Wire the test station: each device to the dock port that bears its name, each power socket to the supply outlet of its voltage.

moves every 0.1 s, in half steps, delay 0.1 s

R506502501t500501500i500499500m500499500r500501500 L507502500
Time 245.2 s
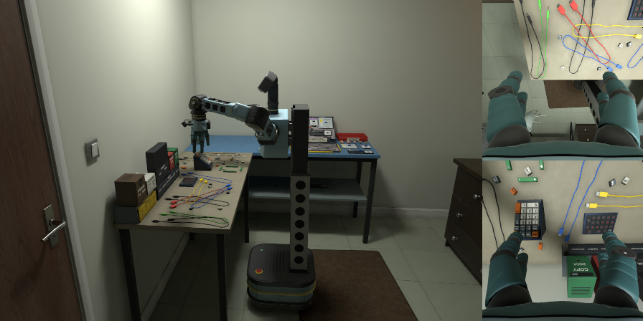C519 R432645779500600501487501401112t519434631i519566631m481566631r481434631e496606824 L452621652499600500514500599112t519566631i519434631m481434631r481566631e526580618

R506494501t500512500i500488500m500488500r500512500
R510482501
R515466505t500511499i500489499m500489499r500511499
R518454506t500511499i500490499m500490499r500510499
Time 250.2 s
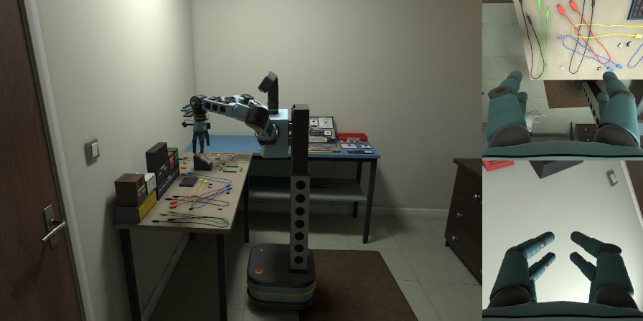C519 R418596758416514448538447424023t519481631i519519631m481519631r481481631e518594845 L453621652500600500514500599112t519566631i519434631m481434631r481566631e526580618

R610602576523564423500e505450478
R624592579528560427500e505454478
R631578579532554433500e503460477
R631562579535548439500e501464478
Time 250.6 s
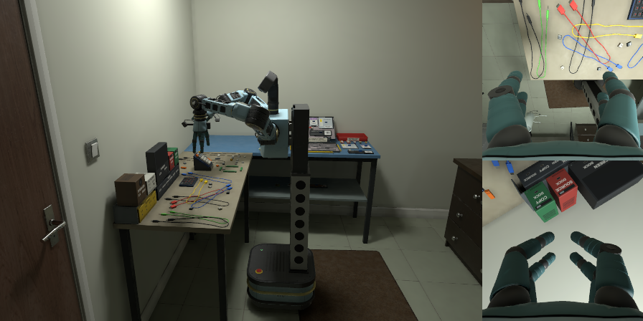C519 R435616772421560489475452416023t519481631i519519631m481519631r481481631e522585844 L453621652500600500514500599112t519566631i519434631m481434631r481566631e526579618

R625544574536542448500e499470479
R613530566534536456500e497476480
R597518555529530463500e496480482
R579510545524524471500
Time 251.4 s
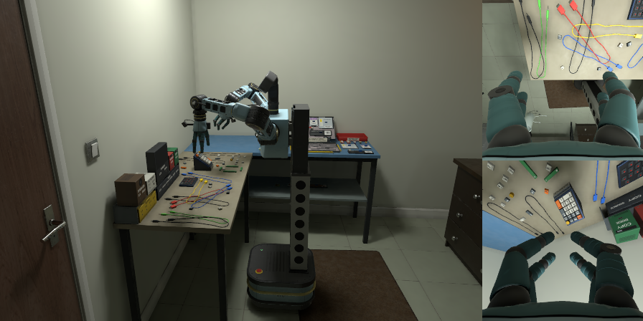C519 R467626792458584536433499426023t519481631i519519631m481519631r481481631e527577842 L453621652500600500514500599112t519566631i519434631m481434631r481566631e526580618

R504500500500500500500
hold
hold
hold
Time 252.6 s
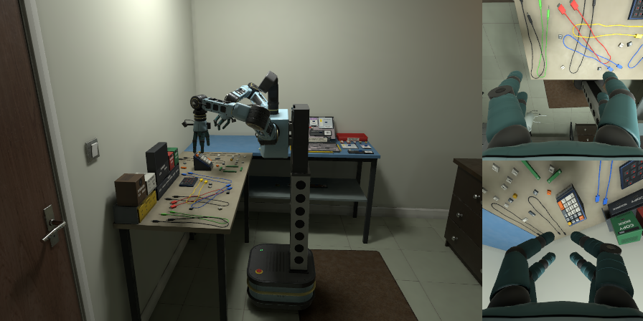C519 R467626792459584536433500426023t519481631i519519631m481519631r481481631e525577840 L453621651500600500513500599112t519566631i519434631m481434631r481566631e526580617

B510537548
L503506486 B512545558
B514551566
B515555572
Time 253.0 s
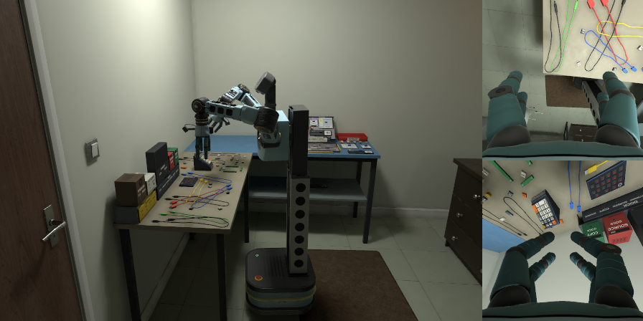C519 R454626763455584531444500417023t519481631i519519631m481519631r481481631e505577819 L459621622500600500500500600112t519566631i519434631m481434631r481566631e536580599

B514558576
B514559577
B514558575
B514554571
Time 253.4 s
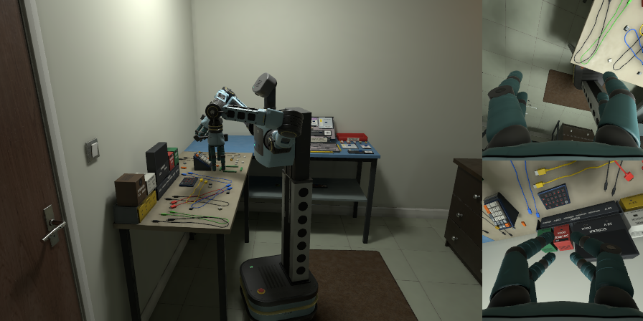C519 R443626716449584519463499407023t519481631i519519631m481519631r481481631e479576779 L479620579500600499478501597112t519566631i519434631m481434631r481566631e557579572

B513549564
B512542554
L508494509 B509533543
B507523531
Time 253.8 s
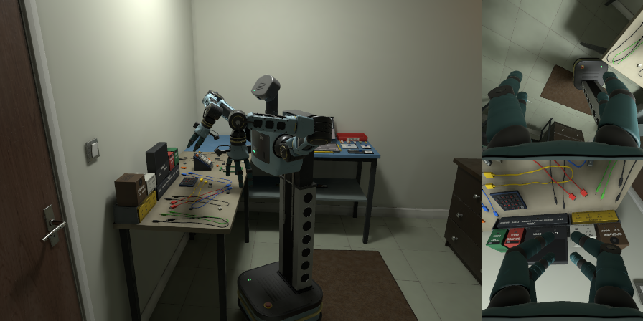C519 R440626670447584510482500402023t519481631i519519631m481519631r481481631e464576740 L502621542500600500459500591112t519566631i519434631m481434631r481566631e580579552

B504513518
hold
hold
hold
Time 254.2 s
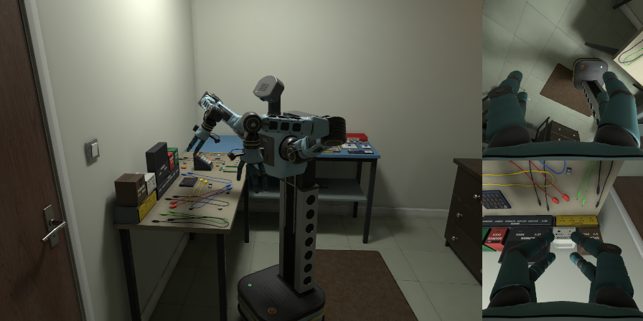C519 R441626656446584507488500401023t519481631i519519631m481519631r481481631e460576728 L510621532500600500454500589112t519566631i519434631m481434631r481566631e588579547

hold
L507506493
hold
hold
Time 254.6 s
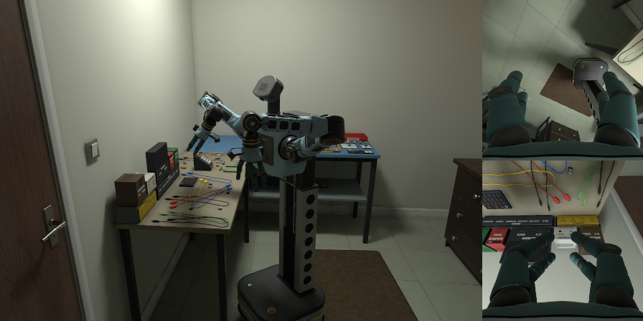C519 R441626657446584507488500401023t519481631i519519631m481519631r481481631e460576727 L510621533500600500454500589112t519566631i519434631m481434631r481566631e588579547

hold
hold
hold
hold
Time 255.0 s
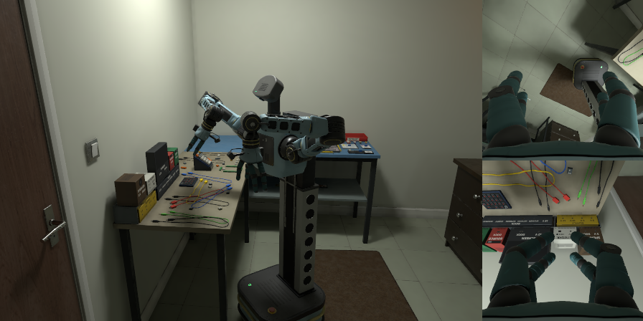C519 R441626657446584507488500401023t519481631i519519631m481519631r481481631e460576727 L510621533500600500454500589112t519566631i519434631m481434631r481566631e588579547

R488510500 L504504500
R468520505
R444534511
R427542512
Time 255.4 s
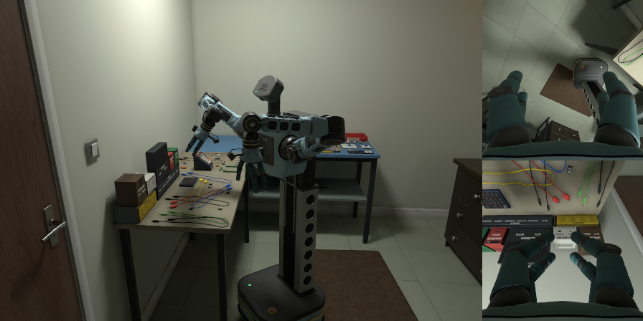C519 R439628657446584507488500401023t519481631i519519631m481519631r481481631e460577728 L510621533500600500454500589112t519566631i519434631m481434631r481566631e587579547

R418546512501502502500 L506502499
R420546511
R435538509
R453528508
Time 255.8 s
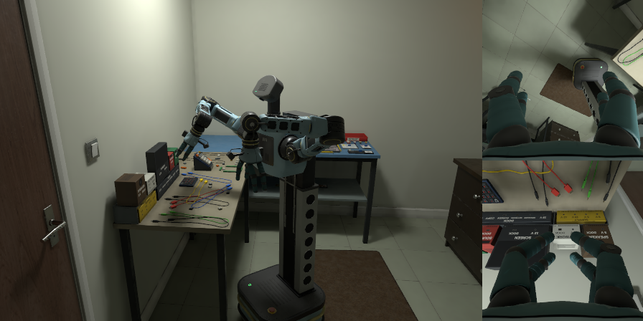C519 R425635659446584507487500401023t519481631i519519631m481519631r481481631e457583731 L510621534500600500454500589112t519566631i519434631m481434631r481566631e587579547

R473518505
hold
hold
hold
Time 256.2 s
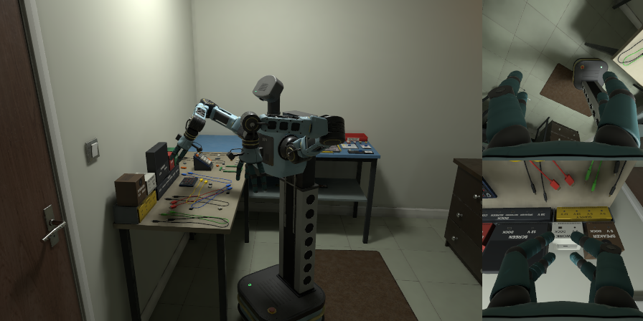C519 R418639661446584508487500401023t519481631i519519631m481519631r481481631e456586732 L510621534500600500454500589112t519566631i519434631m481434631r481566631e588579547

hold
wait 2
R506500494e499498498
hold
hold
